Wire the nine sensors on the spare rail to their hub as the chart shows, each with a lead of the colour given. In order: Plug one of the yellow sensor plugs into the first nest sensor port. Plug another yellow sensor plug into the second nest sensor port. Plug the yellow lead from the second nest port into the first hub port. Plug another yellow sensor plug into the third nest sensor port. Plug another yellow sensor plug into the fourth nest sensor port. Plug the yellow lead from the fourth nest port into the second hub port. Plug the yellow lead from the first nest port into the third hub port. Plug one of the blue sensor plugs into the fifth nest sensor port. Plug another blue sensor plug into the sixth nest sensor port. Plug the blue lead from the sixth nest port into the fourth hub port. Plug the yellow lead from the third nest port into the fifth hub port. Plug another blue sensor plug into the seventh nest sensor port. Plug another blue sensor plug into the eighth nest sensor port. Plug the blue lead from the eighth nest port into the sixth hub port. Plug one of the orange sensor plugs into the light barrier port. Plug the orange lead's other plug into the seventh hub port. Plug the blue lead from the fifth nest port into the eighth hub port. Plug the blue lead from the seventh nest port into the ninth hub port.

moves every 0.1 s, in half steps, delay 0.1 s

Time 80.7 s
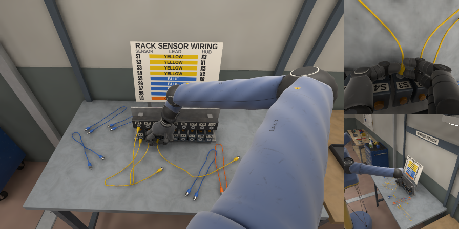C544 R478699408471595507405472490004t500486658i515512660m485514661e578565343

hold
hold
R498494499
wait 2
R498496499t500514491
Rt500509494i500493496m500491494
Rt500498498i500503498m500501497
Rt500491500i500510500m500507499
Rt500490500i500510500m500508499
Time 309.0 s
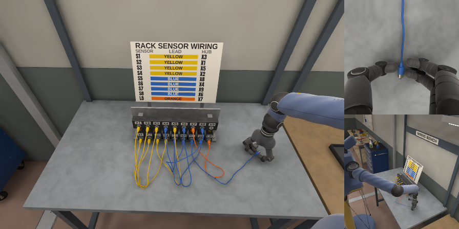C544 R608708396501600500440500580015t500480658i515518659m485518660e642565309

Ri500496501m500496501
Rt500499501i500496501m500496501
Rt500498500i500496500m500501500
Ri500495500
R499500496i500495500
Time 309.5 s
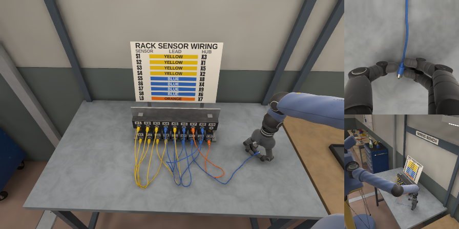C544 R607708396501600500440500580010t500481659i515513660m485514660e642565309

Ri500495500
Rt500503499i500499499m500499499
Rt500509496i500496497m500494497
R499492496t500514493i500492495m500489495
R498472499t500515492i500490494m500488495
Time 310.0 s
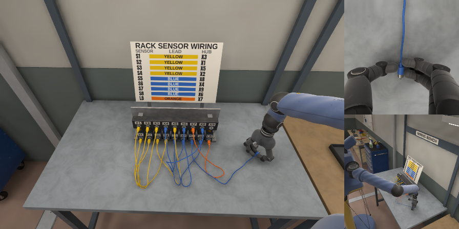C544 R608708396500600500440500580008t500482658i515510659m485515659e642565309

R496448499i500489494
R493426498500498502500
R480414495500492502500t500514492m500488494e512472481
R452410491503480503500i500488494e510470481
R427416489506468507500e508474482
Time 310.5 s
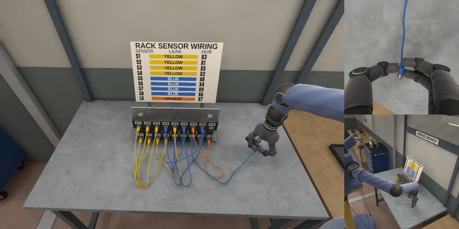C544 R606694395500600501438499578005t500484658i515510659m485514659e644560304

R410422485507458511500e507480486
R395430485505452513500e504484493
R387442483506450515500e499486502
R382458482504448516500e493492514
R380470482504444517500e487492524
